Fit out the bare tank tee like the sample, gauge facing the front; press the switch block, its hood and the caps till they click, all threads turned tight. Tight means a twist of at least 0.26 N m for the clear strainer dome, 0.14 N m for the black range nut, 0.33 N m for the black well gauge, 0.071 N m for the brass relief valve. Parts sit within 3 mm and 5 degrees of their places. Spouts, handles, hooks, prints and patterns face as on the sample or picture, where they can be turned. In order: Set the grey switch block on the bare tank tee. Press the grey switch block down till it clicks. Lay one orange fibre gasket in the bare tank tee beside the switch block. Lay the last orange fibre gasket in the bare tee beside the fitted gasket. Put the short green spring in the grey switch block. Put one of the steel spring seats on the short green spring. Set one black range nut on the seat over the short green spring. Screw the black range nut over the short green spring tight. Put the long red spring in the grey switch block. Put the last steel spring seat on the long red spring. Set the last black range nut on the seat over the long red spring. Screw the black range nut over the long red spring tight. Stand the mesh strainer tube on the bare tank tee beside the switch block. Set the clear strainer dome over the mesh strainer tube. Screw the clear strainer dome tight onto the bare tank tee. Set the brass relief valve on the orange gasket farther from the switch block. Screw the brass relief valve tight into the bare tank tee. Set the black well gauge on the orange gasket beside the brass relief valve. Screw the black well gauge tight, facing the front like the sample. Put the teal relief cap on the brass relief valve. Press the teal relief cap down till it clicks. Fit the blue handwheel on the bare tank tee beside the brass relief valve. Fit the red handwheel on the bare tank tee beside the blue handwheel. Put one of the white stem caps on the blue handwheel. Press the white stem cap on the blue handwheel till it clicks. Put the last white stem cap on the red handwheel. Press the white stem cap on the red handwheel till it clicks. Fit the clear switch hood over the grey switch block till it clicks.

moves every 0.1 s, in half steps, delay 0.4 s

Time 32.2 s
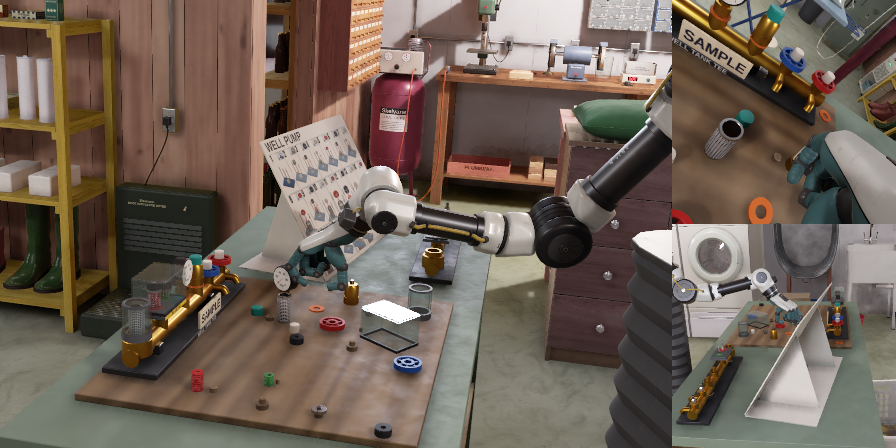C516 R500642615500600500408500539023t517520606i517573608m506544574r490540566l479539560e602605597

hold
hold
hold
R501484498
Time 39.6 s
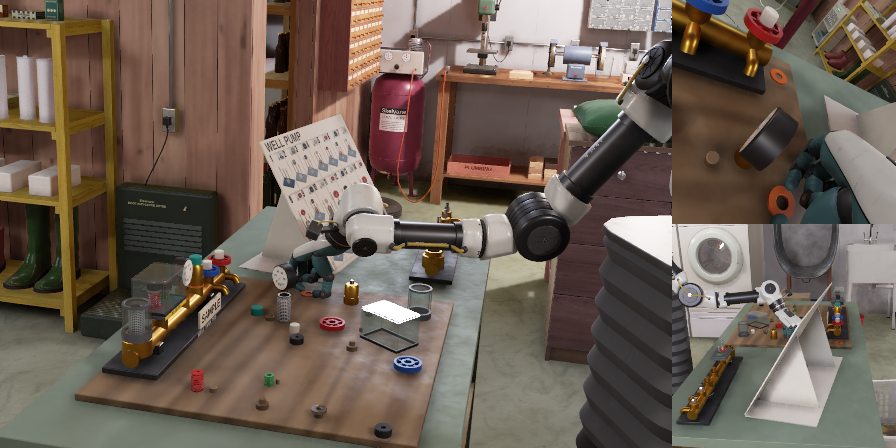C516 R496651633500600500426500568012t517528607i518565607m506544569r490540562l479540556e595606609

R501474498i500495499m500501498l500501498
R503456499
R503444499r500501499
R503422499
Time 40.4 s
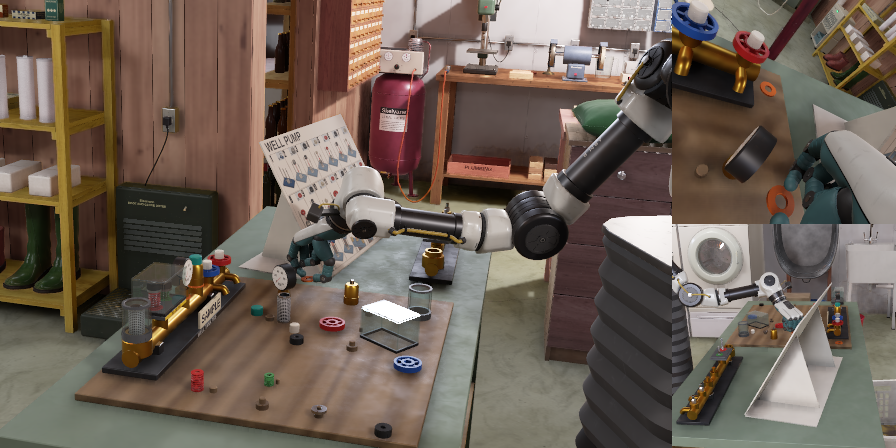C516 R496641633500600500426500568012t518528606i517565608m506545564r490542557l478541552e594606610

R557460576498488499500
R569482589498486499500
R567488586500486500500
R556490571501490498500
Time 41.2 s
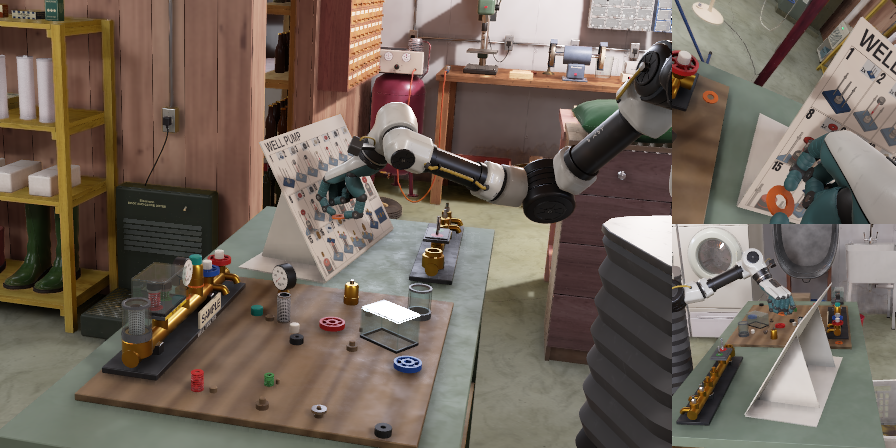C516 R509617652500600500420500560012t518528606i517565608m506545564r490542557l478541552e606597641

hold
hold
hold
hold
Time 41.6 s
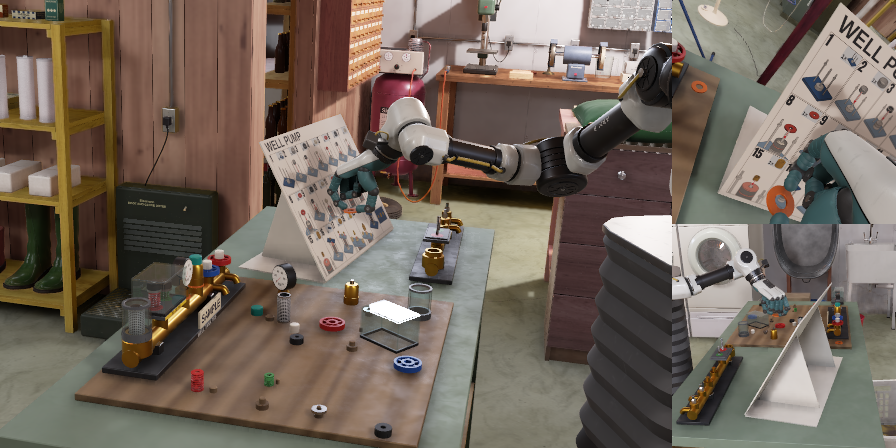C516 R515615659500600500418500557012t518528606i517565608m506545564r490542557l478541552e614588654

hold
R499502497
hold
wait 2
R501500498 B499498496
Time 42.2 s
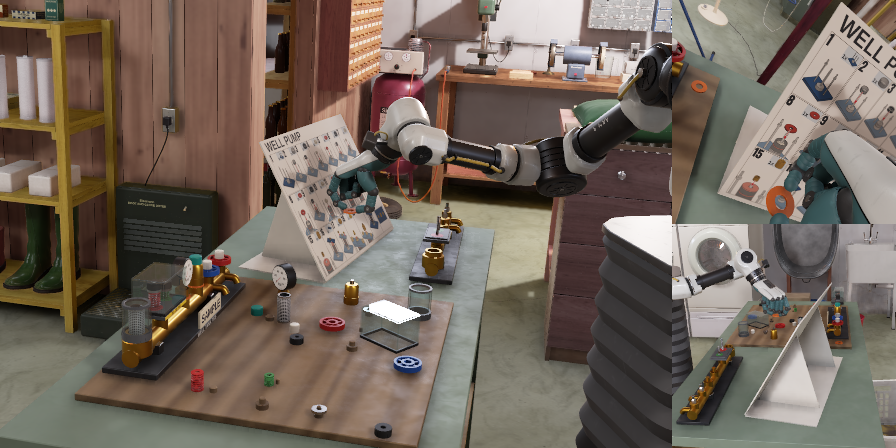C516 R515616659500600500418500557012t517528607i517565608m506545564r490543556l478541552e614589654

B495494483
B491488466
B487483450
B483479440
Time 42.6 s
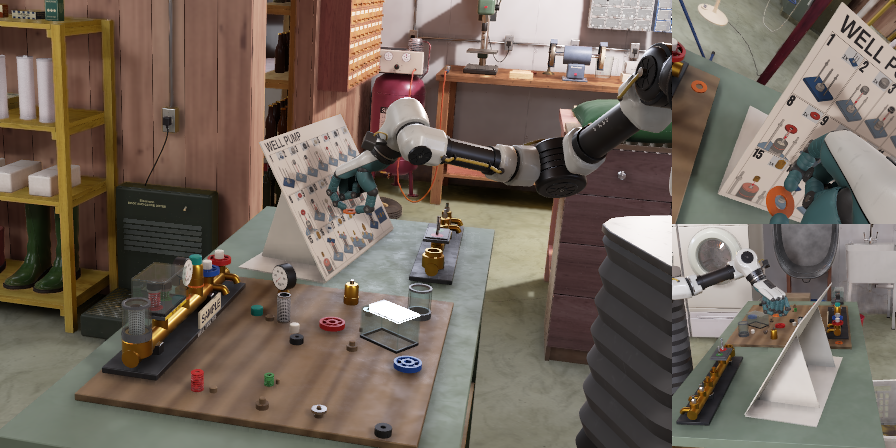C516 R515616659500600500418500557012t517528607i517565608m506545564r490543556l478541552e614589654

B482478437
B483478439
B486482448
B489487461
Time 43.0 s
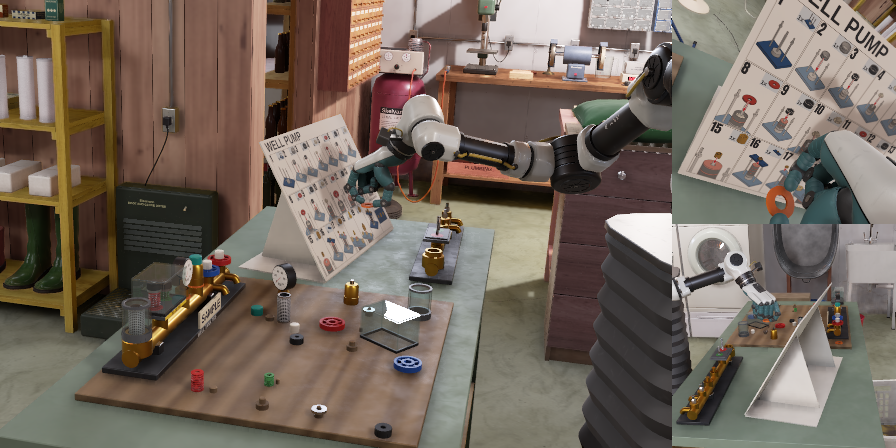C516 R527616676500600500423500564012t517528607i517565608m506545564r490543556l478541552e627588663

B494493479
hold
hold
hold
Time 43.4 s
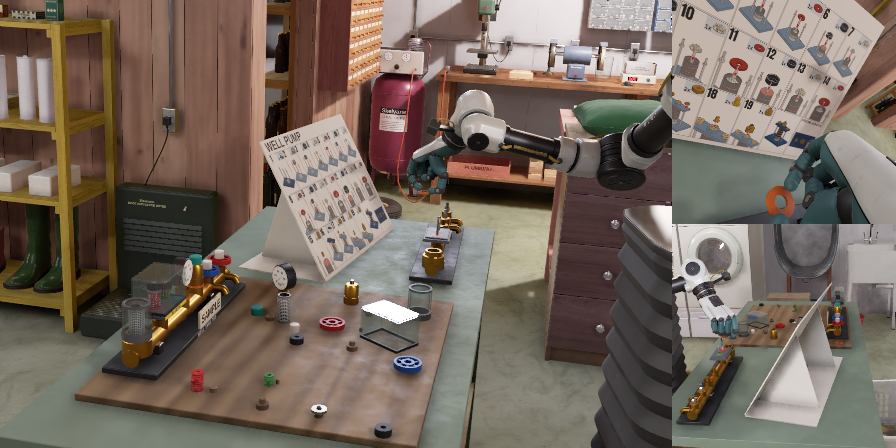C516 R559616708500600500436500577012t517528607i517565608m506545564r490543556l478541552e653589675

hold
hold
hold
hold
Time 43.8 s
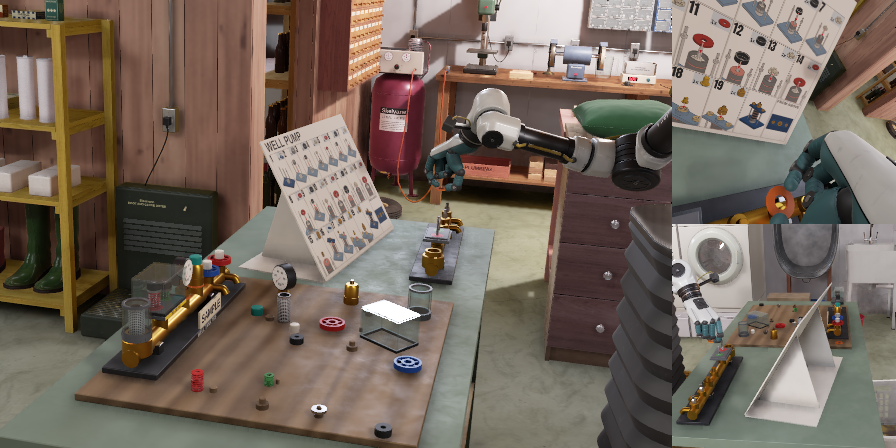C516 R566615712500600500439500579012t517528607i517565608m506545564r490543556l478541552e658589677

hold
hold
hold
hold
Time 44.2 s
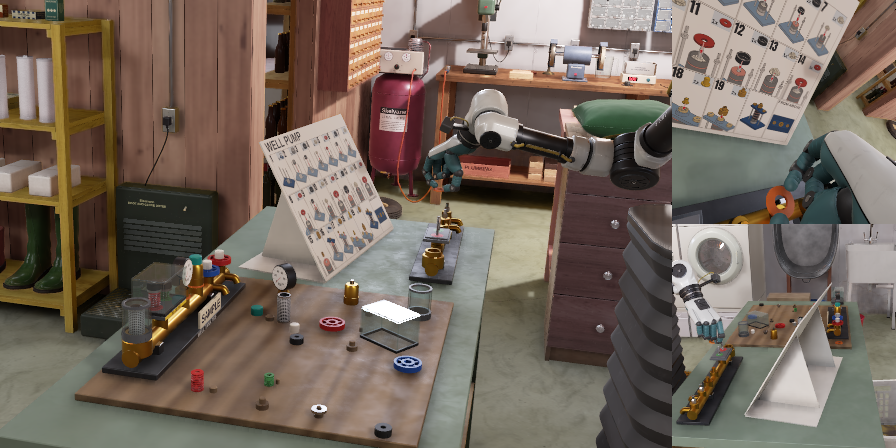C516 R566616712500600500439500579012t517528607i517565608m506545564r490543556l478541552e658589677

R506522500
R511546500
R511568500
R507576498
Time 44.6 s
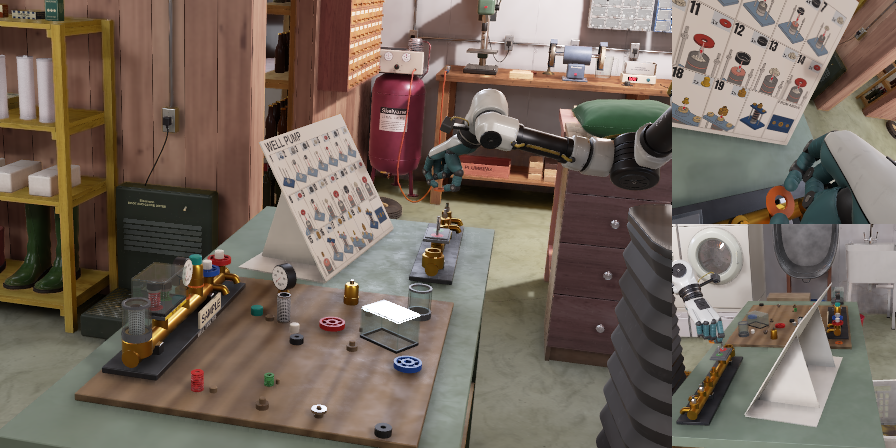C516 R566616712500600500439500579012t517528607i517565608m506545564r490543556l478541552e658589677

R503572497
R501556498
R499532497
hold
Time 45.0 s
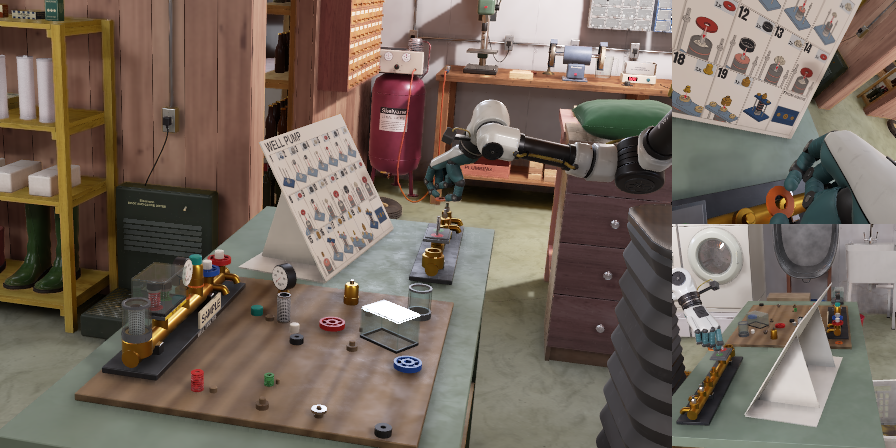C516 R567623713500600500439500579012t517528607i517565608m506545564r490543556l478541552e660591675

R501502498
hold
hold
R500502500
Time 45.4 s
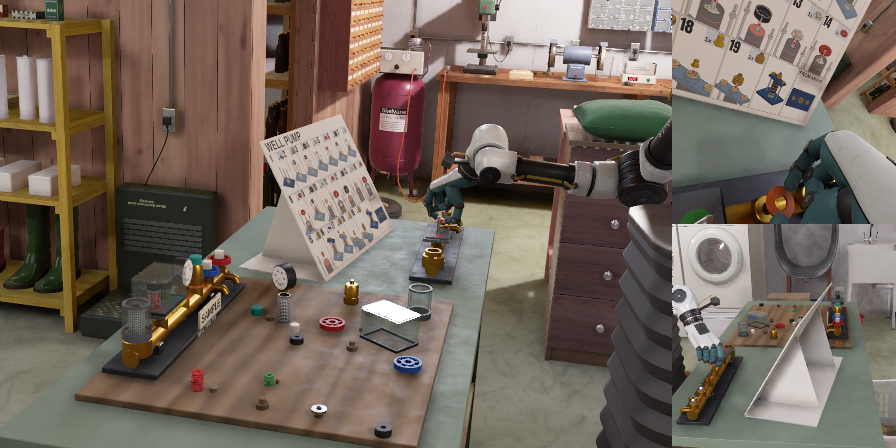C516 R568634713500600500439500579012t517528607i517565608m506545564r490543556l478541552e660597670

R500506500501502498500
R500510500
R499512497
R499514497
R501514498
R501512498
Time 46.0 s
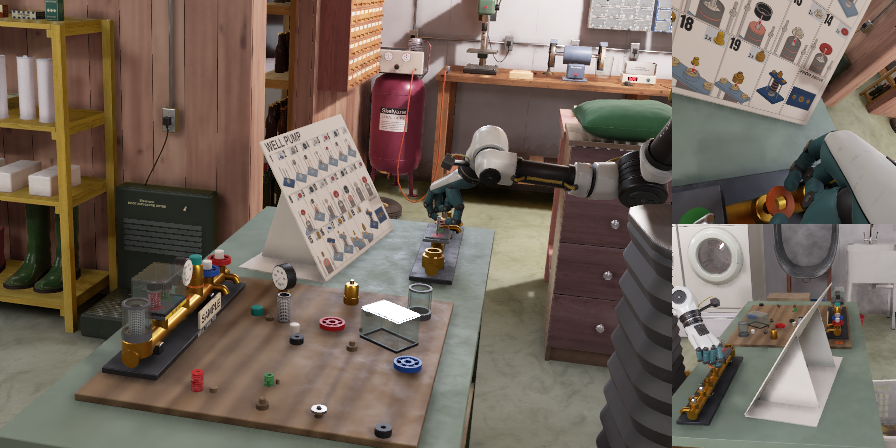C516 R568635713500600500439500580012t517528607i517565608m506545564r490543556l478541552e660597670

R500514500
R498514499
R498512499
R501510498
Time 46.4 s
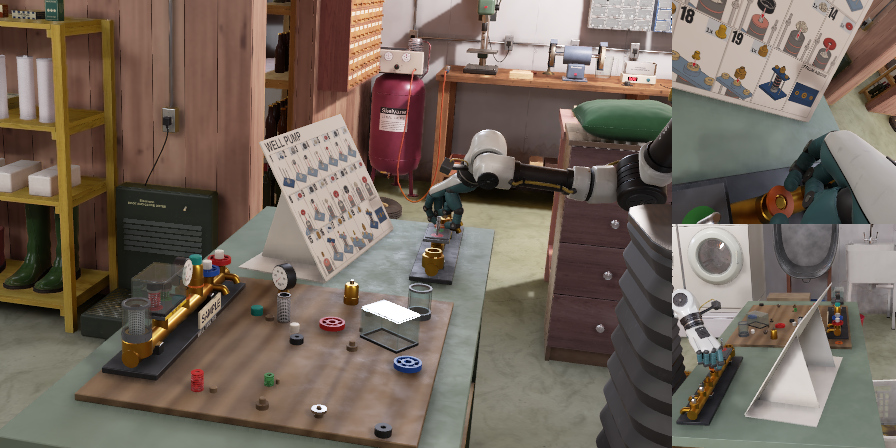C516 R568637713501600500440500580012t517528607i518565608m506545564r490543556l478541552e660598668

hold
hold
Rt499502499i500497499
Rt500501500i500500501
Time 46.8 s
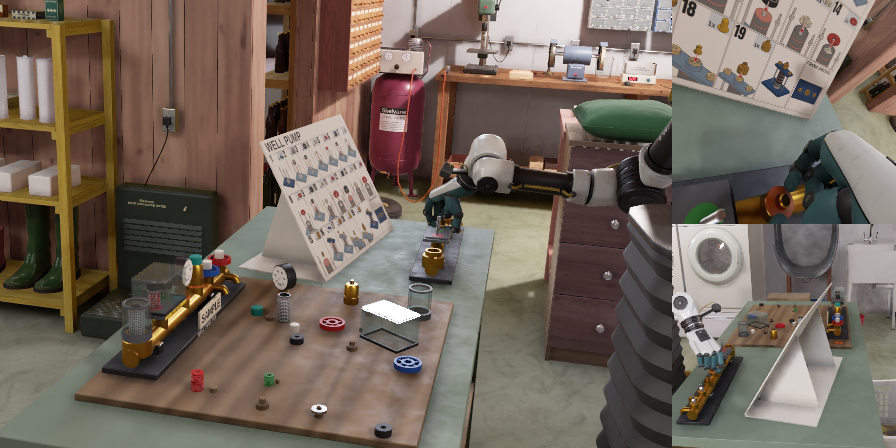C516 R568640713501600500440500580012t517528607i518564608m506545564r490543556l478541552e659599667

Rt500498500i500502500
Rt500495501i500504500
Rt499492501i499508500m500499502r500499502l500500502
R499502497t499495499m500499505r500499504l501498503
Ri499504500m500499507l501498505
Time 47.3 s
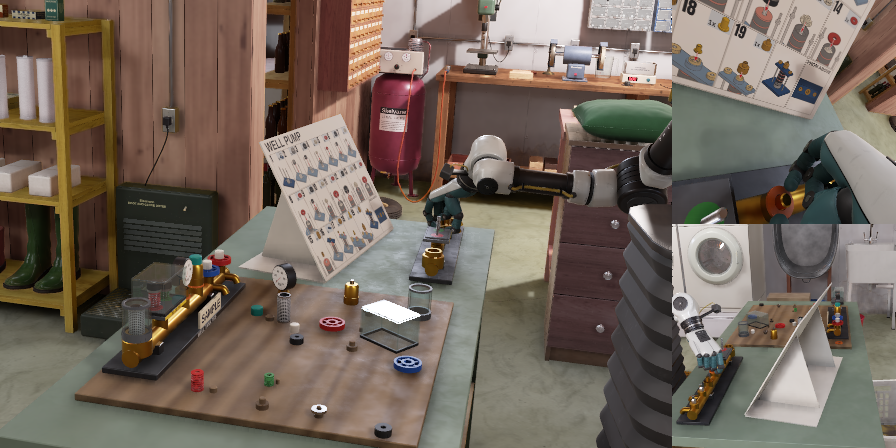C516 R568640713500600500440500580012t517528607i518564608m506545564r490543556l478541552e659599667

Rt500501499m500500506r501497504
R499492497m500500505r501498504l500500504
R499476497l500500502
R500454500r500500502l500500502
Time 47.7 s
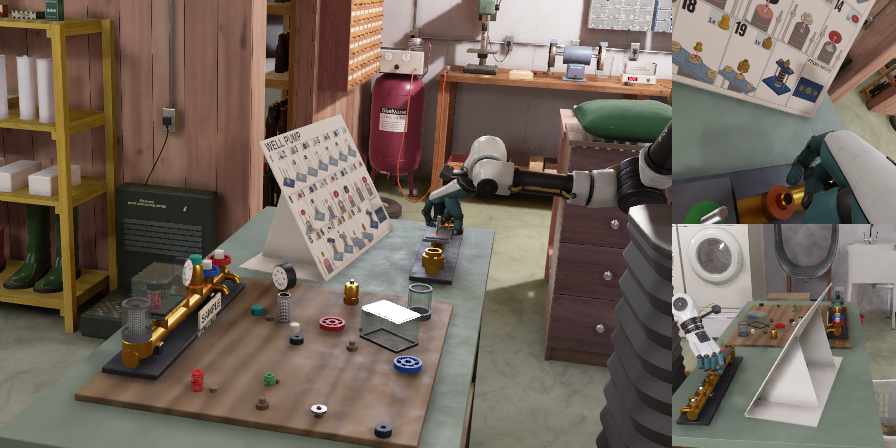C516 R568640713501600500440500580022t516520607i517572608m506544567r490541559l478540554e659599667

R500430500m500500501r500500502
R501410498
R499396497r499501501
R499392497r499501501
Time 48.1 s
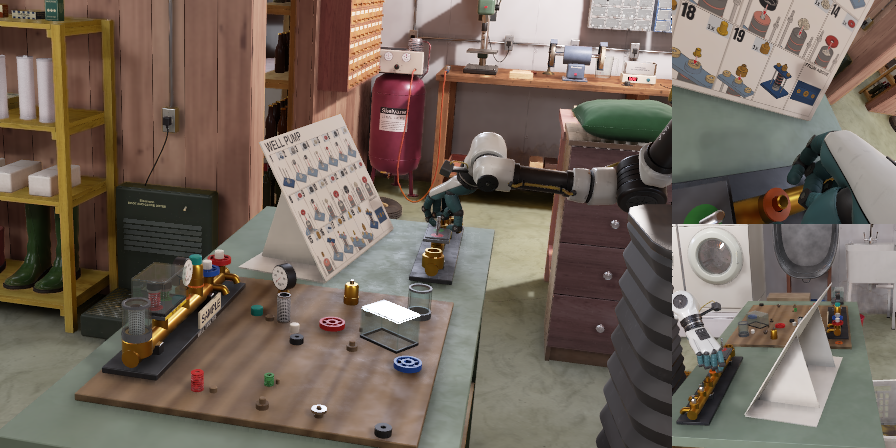C516 R568637713501600500440500580022t517521607i517573608m506544573r491539564l478539558e659599668

R499392497
R501402498
R501420498
R501448498499500502500
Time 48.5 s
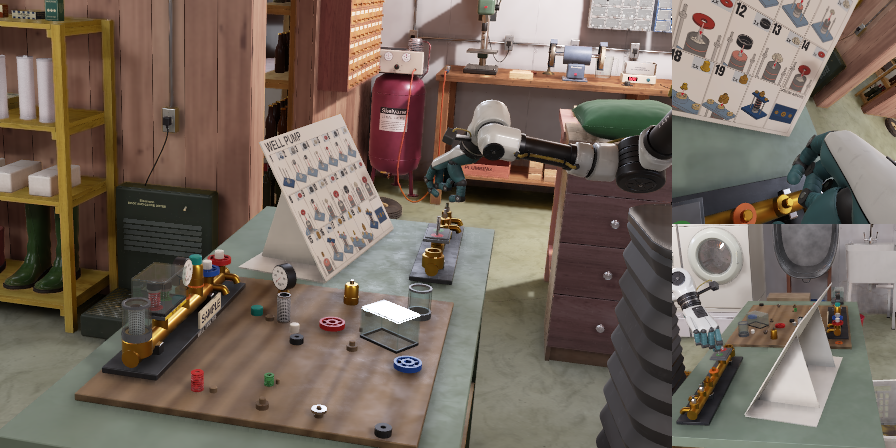C516 R568621713500600500440500580021t517522607i517573608m506544574r490539565l478539559e661590676

R499478497
R499496497
hold
hold
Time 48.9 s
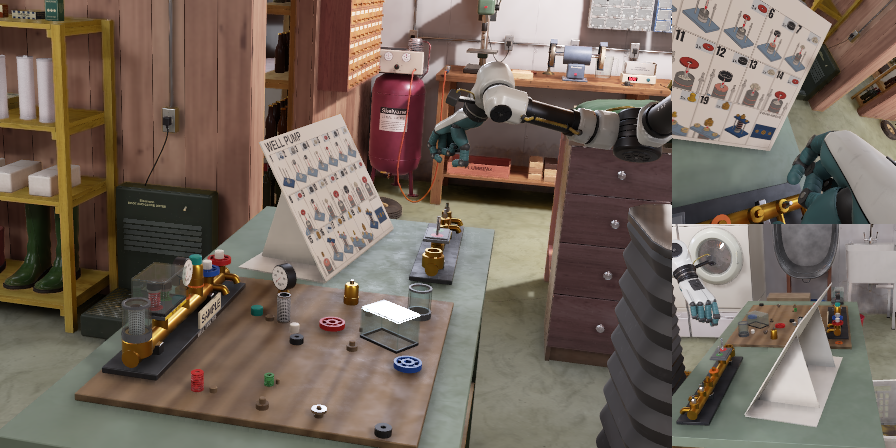C516 R568601713501600500440500580021t517522607i517573608m506544574r490540566l478539559e661577685

hold
hold
R497500497
hold
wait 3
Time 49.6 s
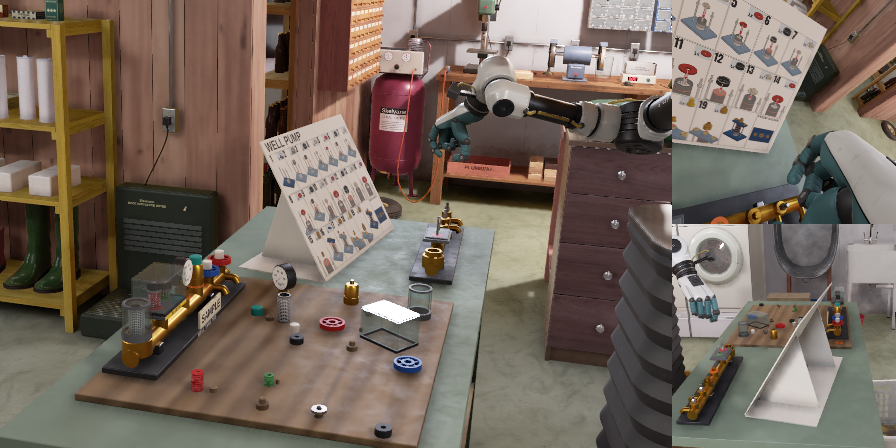C516 R568598713500600500440500580021t517522607i517573608m506544574r490540566l478539559e662573687

R499502497 B500499506
B500498516
B501496527
B502494537
B502493547
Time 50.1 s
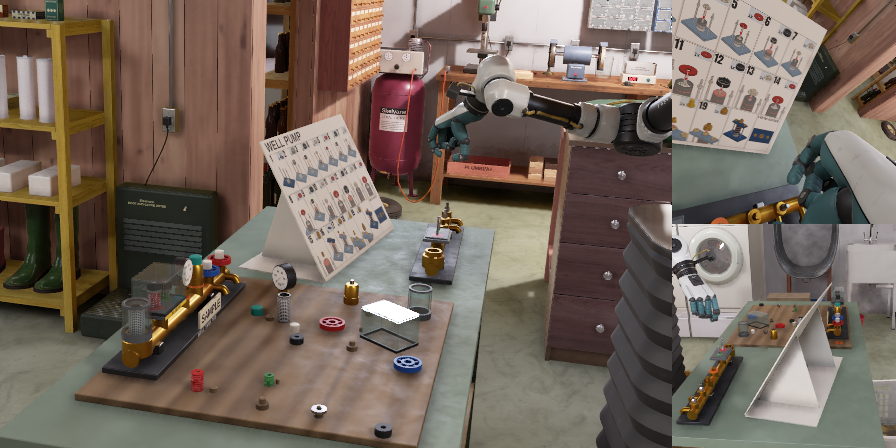C516 R568598713500600500440500580021t517522607i517573608m506544574r490540566l478539559e661574686

B502492555
B502491562
B503490568
B503489574
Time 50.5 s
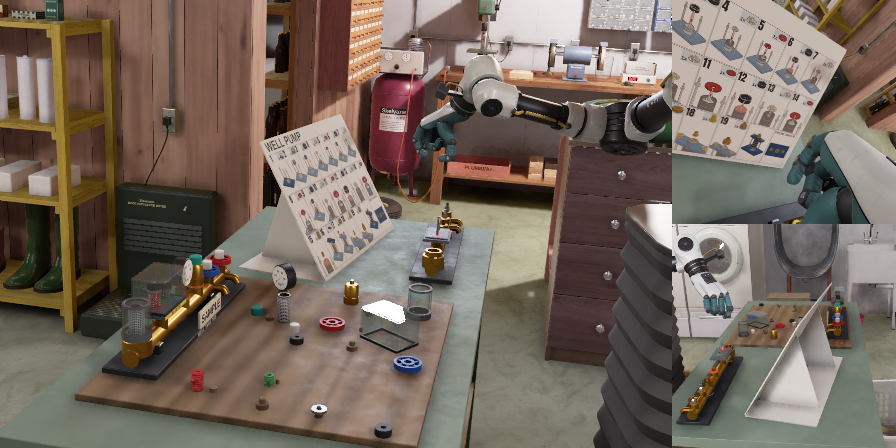C516 R557598707499600500434500575021t517522607i517573608m506544574r490540566l478539559e652574688

B503489577
B503489578
B503489578
B503489577
